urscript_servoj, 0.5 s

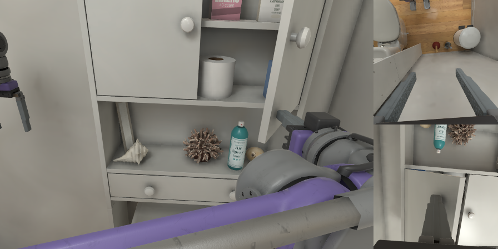R joints 73 -5 86 -90 -77 90, 351 -532 1369, 99 6 -9, -6 100 1, 0. L joints 0 57 29 0 84 0, 553 176 1210, 0 0 -100, 0 100 0, 80. Torso joints 319. Camera -78 -355 1551, 90 2 -44, 3 -100 4
servoj([1.2790, -0.0859, 1.4930, -1.5681, -1.3402, 1.5722]) # right
rq_move(255) # right
servoj([0.0003, 0.9928, 0.5075, 0.0005, 1.4744, -0.0001]) # left
rq_move(0) # left
set_torso([0.319])

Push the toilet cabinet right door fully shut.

servoj([1.0669, -0.2183, 1.4546, -1.5689, -1.0833, 1.5773]) # right
servoj([0.0002, 0.9922, 0.5086, 0.0008, 1.4745, -0.0002]) # left
